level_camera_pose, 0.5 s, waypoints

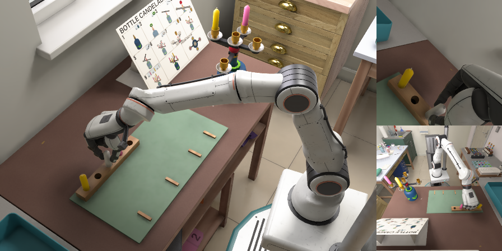R -254 1077 818, 0 100 -1, -95 0 30, 5, tips 21 46 176, 23 83 178, 9 61 95, -14 58 84, -30 58 76. Camera 1934, 1 75 66, 100 -1 0
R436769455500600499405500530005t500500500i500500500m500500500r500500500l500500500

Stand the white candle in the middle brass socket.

R437758455500600499405500531000t501512496i502489496m500501495r499502496l500501497
